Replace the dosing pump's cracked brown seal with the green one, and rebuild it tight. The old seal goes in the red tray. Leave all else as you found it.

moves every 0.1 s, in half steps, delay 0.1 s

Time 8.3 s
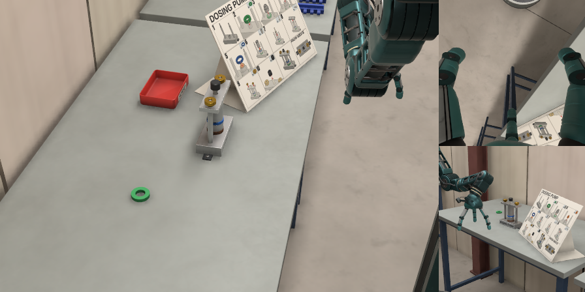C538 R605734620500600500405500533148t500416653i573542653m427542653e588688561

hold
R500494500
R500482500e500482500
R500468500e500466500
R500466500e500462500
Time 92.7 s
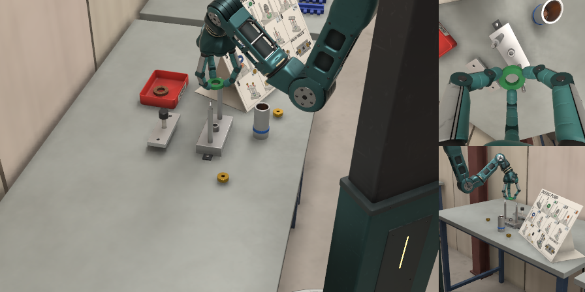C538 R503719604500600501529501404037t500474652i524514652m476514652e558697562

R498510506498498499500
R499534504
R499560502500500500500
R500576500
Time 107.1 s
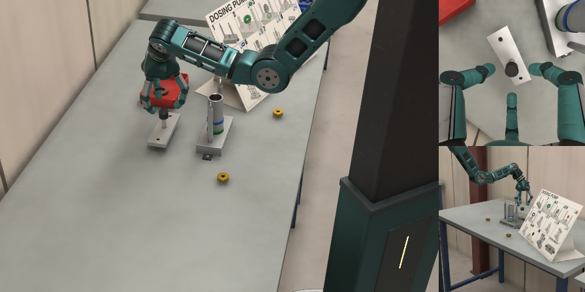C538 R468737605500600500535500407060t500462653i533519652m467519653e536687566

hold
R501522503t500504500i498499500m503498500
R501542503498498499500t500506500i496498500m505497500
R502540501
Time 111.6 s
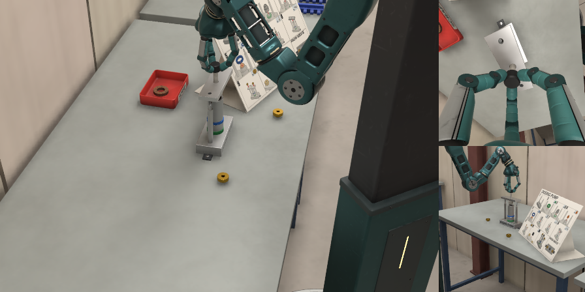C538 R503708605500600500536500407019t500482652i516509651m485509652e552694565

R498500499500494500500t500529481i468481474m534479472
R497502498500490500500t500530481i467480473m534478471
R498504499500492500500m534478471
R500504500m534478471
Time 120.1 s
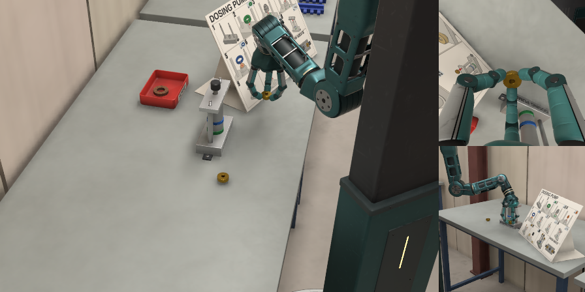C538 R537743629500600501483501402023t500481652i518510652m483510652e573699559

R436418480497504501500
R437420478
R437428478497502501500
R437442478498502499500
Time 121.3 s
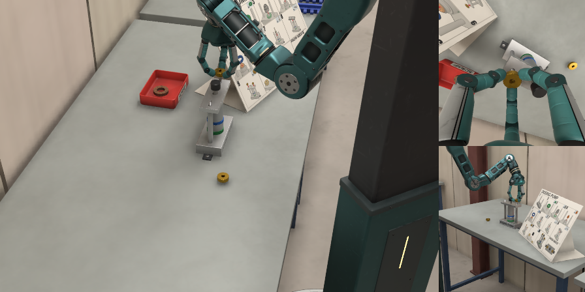C538 R506720619500600500477500403023t500481652i518510652m483510652e551693569

R503510499500498500500
R503518499
R502518501500498500500
R500512500
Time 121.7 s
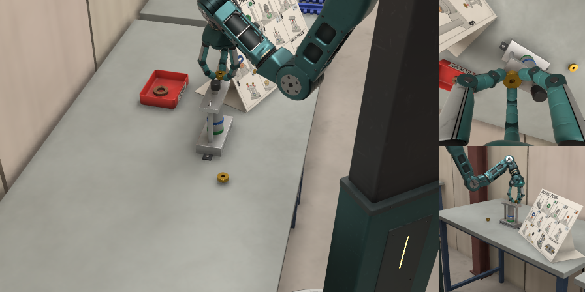C538 R506723619500600500478500402023t500481652i518510652m483510652e552693569

R500508500
R501506498
hold
hold
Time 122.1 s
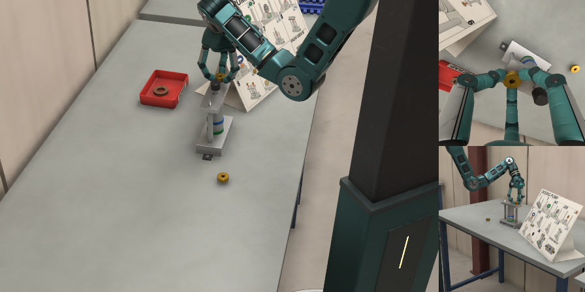C538 R506724619500600500478500402023t500481652i517510652m483510652e552694568

Rt500510496i487493494m512493494
Rt500501500i499500500m501500500
Rt500499500i501500500m499500500
Rt500498500i501501500m499501500
Rt500498499i502501499m499501499
Rt500498500i502501500m498501500
Rt500498500i502501500
Rt500499500m499501500
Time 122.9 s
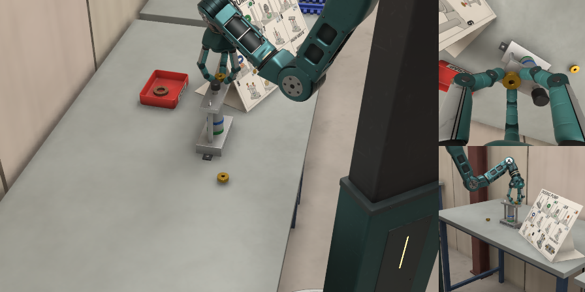C538 R506724618500600500478500402030t500477652i520512652m479512652e553694568

Rt500499500
hold
Rt500499500
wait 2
R484498516
R470496523
R466498493
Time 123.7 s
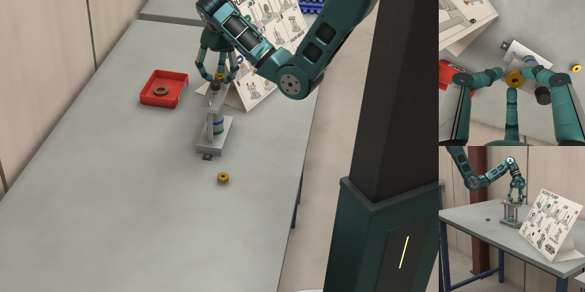C538 R504724620500600500478500402036t500475653i526515654m479512652e551693569

R473500462
R516502455i490494497
R562500470i496498499
R573502500i499500500
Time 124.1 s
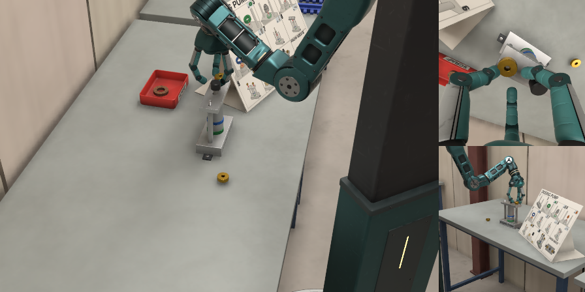C538 R501724615499600501479501402036t500471654i522513652m479512652e550693567

R551502525t500512497
R510498553t500507498
R475500568t500502500m506497499
R449504538t500499500m513493497
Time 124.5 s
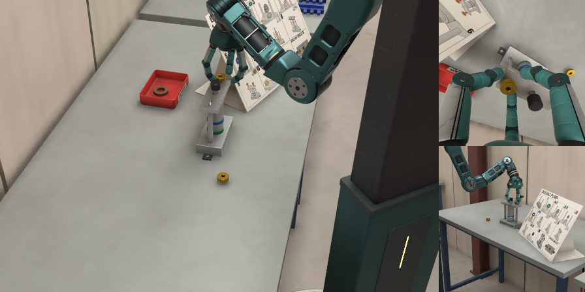C538 R510723620499600500479500402040t500477652i521512652m468519655e555695568

R441504486m512493497
R459500450m503498499
R483498440i489493497m499500500
R527500451i488493496
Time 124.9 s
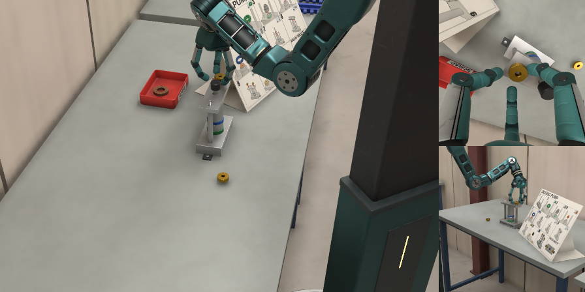C538 R502724618500600500478500402035t500475652i527515654m481511652e549692570

R563502476i496498499
R565506511t500511497i499500500
R532500544t500515497i502501501
R493496559t500505499
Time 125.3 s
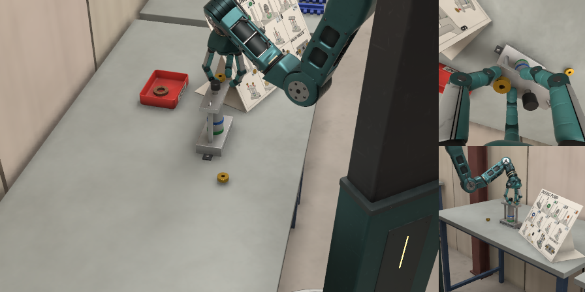C538 R510724616500600499479499402036t500474652i520512652m475515653e556696565

R466500559t500500501m508495498
R447504517m513492496
R444502466t500498500m507496498
R468498441m501499500
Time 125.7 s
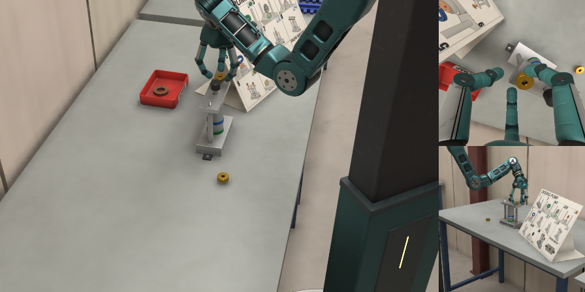C538 R504724623501600499478499402039t500476653i531518655m479512652e550692571

R504498445i487492497
R545502463
R572504487i498499499
R557504523t500513497
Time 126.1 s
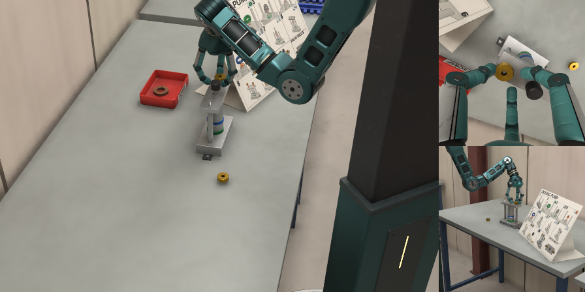C538 R506724614500600501479501402039t500464655i520512652m479512652e553694566

R516498557t500511497
R478498563t500502500
R456502545m512493496
R445504498t500498501m512493496
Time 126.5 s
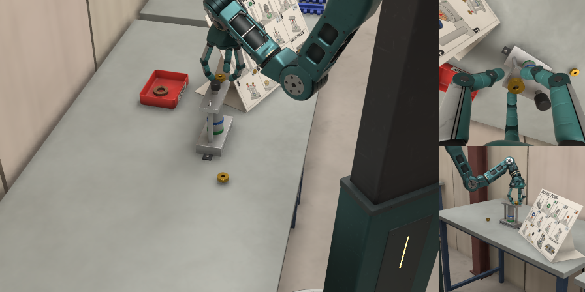C538 R508724623500600500479500402035t500477652i521512652m473515654e553694570

R449500455m504498498
R480498437t500499500i490495498m500500501
R524498448i487493497m498501501
R553502476i495497499
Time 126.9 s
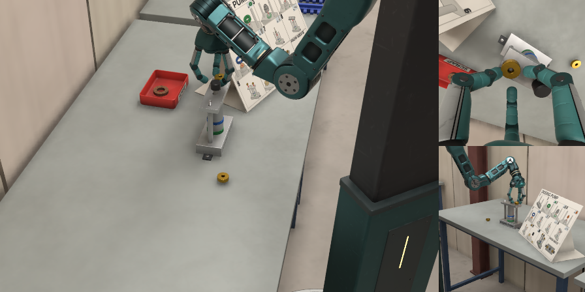C538 R502724616499600501478501402036t500471654i523513653m479512652e549693568

R569506499t500509498i499500500
R544502535t500514496
R502498564t500507498
R464498558t500501500m507496498
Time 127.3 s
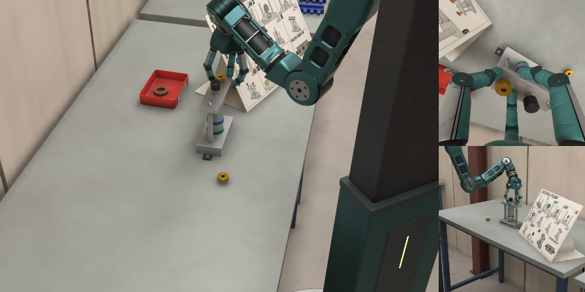C538 R511724618499600499479499402039t500476652i521512652m468518655e556695566

R450502526t500498501m514492496
R446502480m509495497
R454500446m502499499
R495500441i488493497m499500501
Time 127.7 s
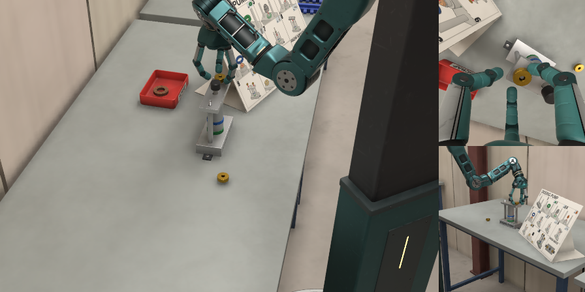C538 R502725620501600499478499402039t500476653i531518655m480511652e549692571

R542500456i489494497
R562502487i497498499
R560504508t500513497i501500500
R516500519t500512497
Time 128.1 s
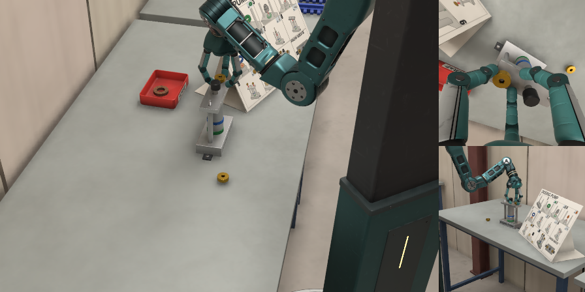C538 R509725615500600500478500402034t500470654i520511652m479512653e555695566

R472498522t500504498
R465500519t500499500m503498498
Rm504498498
Rm501499499
